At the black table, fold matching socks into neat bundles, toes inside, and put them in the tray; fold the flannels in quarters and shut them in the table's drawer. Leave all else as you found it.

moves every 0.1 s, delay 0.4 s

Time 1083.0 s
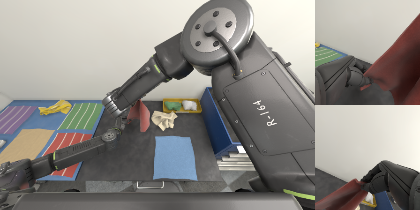C550 R476596343511593536527463589000t513530605i522540605m506540605r491536547l482535543e525518299 L455646342560557556564507424000t512467606i520457606m504457606r492464547l482465543e390596256 E500550

hold
hold
hold
hold
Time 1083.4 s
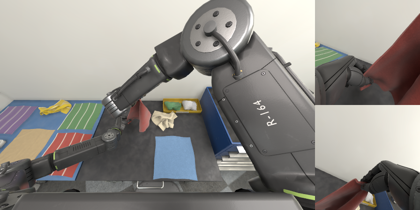C550 R476596343511593536527463589000t513530605i522540605m506540605r491536547l482535543e525518299 L455646342560557556564507424000t512467606i520457606m504457606r492464547l482465543e390596256 E500550

hold
hold
hold
hold
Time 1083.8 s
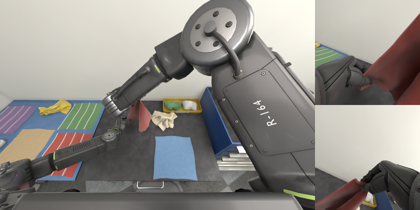C550 R476596343511593536527463589000t513530605i522540605m506540605r491536547l482535543e525518299 L455646342560557556564507424000t512467606i520457606m504457606r492464547l482465543e390596256 E500550

hold
hold
R507500497500497503500 L502497498500503501500
R512502495501493505500e521499508 L502494497500506503500
